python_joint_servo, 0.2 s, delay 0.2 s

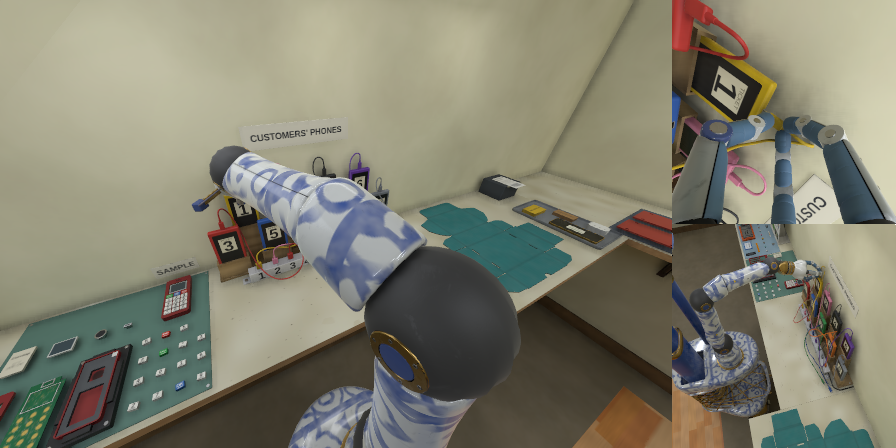R joints -5 -4 12 98 -34 26 41, 612 109 279, 91 2 -42, 42 -2 91, 9, tips 0 -21 146, 7 3 146, -8 3 145. Torso joints 293. Base. Head -26 35. Camera 19 112 515, 74 -36 -57, -44 -90 0
arm.servo_j([-0.079, -0.064, 0.218, 1.704, -0.590, 0.449, 0.707])
arm.gripper.move(0.009)
arm.move_thumb(0.000, -0.021, 0.146)
arm.move_index(0.007, 0.003, 0.146)
arm.move_middle(-0.008, 0.003, 0.145)
torso.move(0.293)
base.move(0.000, 0.000, 0.000)
head.move(-0.456, 0.607)

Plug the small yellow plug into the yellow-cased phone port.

arm.servo_j([-0.073, -0.069, 0.229, 1.718, -0.654, 0.434, 0.753])
arm.gripper.move(0.000)
arm.move_thumb(0.000, -0.009, 0.140)
arm.move_index(-0.010, -0.005, 0.135)
arm.move_middle(0.008, -0.005, 0.135)
